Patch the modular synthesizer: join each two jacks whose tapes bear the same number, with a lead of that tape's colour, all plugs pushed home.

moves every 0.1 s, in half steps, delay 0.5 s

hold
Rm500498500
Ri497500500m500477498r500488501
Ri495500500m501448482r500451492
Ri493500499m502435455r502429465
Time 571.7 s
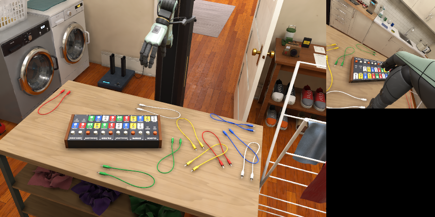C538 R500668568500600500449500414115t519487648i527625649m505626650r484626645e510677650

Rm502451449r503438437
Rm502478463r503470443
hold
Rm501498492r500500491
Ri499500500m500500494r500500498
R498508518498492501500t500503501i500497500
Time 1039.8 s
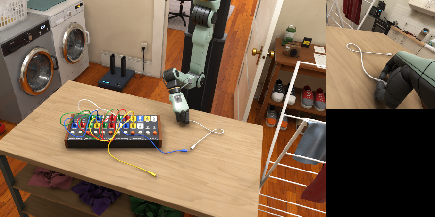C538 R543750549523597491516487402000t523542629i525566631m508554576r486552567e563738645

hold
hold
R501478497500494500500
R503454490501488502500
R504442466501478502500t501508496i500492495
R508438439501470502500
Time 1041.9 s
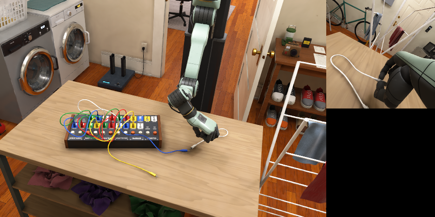C538 R565733497515599505591488461000t523543629i526566631m508554576r486552567e545714580

R514540486496490501500
R506526493497494499500
R502514499t502515492i502485490
R500504500498500501500t502510495i501489493m500500499r500500499
Rt502507497i501493496
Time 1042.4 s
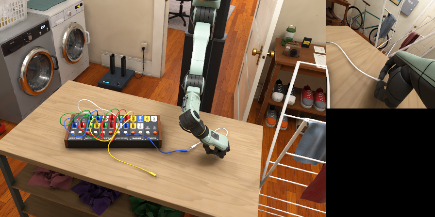C538 R576745485513599505598488486000t523543629i526566631m508554576r486552567e550701566

hold
hold
Rm500500501r500500501
hold
R499500498
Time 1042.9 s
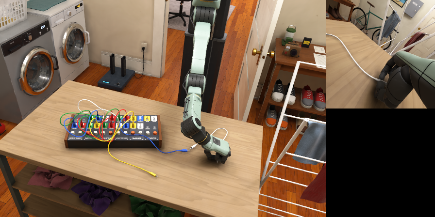C538 R577750483512599504599488490000t523542629i525566631m508554575r486552567e551698563

hold
hold
hold
hold
hold
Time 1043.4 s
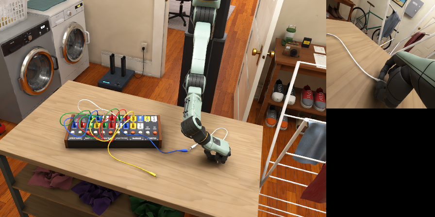C538 R577750483512599504599488490000t524542629i526566631m508554576r486552567e551698564

Rt500504498i500496497
Rt500501500i500499500
Rt500499500i500501500
hold
Rt500498500i500501500
Ri500502500
Rt500495500i500505500
Rt500493500i499510499m500499506r500498505
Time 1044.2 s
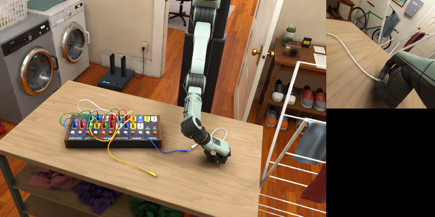C538 R577750483512599504599488490000t523542629i526566631m508554576r486552567e551698563

Rt499492499i498510499m500498509r500497508
Rt499496500m500498509r500497508
Rt499499500i498503500m500500507r500499506
Rt500501500m500500505r500499505
R500494500t500501500
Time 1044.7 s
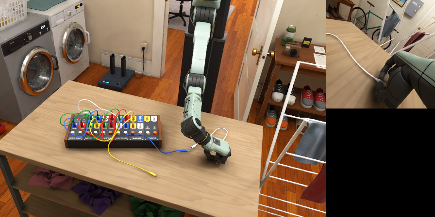C538 R577750483512599504599488490003t523539629i526569631m508554576r486552567e551698563

R500482500m500500502r500500502
R499472496
R499468486
R497468477
R497476471
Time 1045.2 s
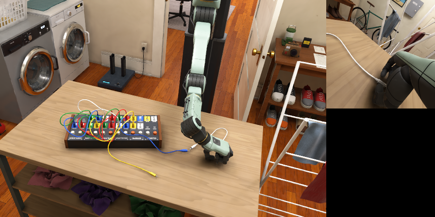C538 R577750483512599504599488490013t522533629i523579631m508553587r486549578e551698563

R498484473
R499490486
hold
hold
R500476500503502501500
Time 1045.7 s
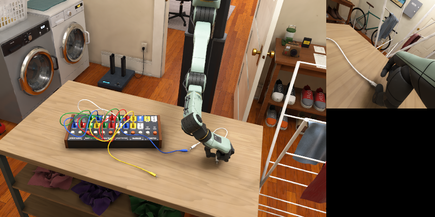C538 R577743480512599504599488490013t522534629i523579631m508553589r486548580e551693560

R500454500506506504500
R503462501511516513500
R503484507517526521500
R504496509518536525500
R504500509517542528500
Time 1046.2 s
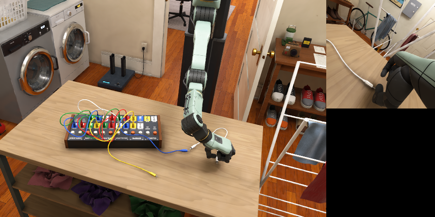C538 R577740477512599504599488490013t522534629i523579631m508553589r486548580e551688557

R503500507517546528500
R500502506521548526500
R500502506520550524500
R500500506515552522500
R502500506511554522500
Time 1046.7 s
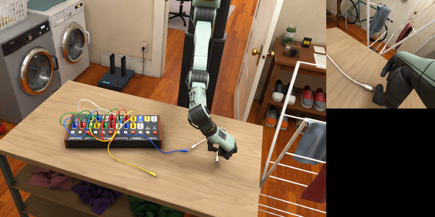C538 R577733478500599515595504471013t522534629i523579631m508553589r486548580e554690558

R500500504507554523500
R500500506504554520500
R498500507501556519500
R498502507498556518500
R498500507496556517500
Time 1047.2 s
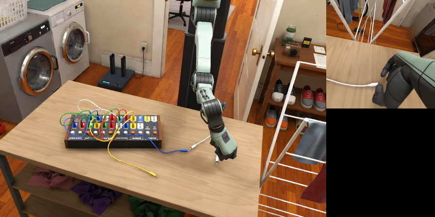C538 R576733481489594534572531438013t522534629i523579631m508553589r486548580e560694560

R498500507493556516500
R498498507491556514500
R499500509490554513500
R499500509487554511500
R497500510485556512500
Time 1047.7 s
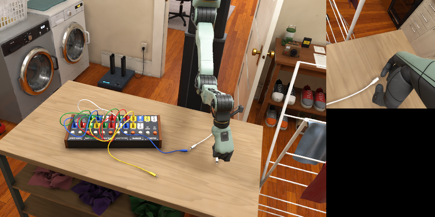C538 R576733483494590543518543412013t522534629i523579631m508553589r486548580e566699564

R500498511485556510500
R500500511483554511500
R500500511481554512500
R501500513478554511500
R503500512478552511500
